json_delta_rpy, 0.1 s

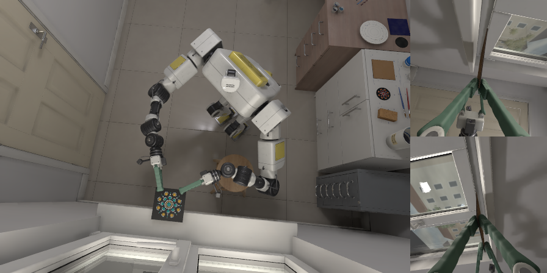R 838 212 1060, 49 87 0, 0 0 -100, 2. L 760 287 1060, 96 -27 -1, 1 0 100, 2. Camera 706 385 2235, -17 -20 -96, -77 64 1

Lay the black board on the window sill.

{"right": {"position": {"x": 7.6, "y": 13.3, "z": -0.5}, "grip": 0.00}, "left": {"position": {"x": 7.3, "y": 13.1, "z": -0.2}, "grip": 0.00}}
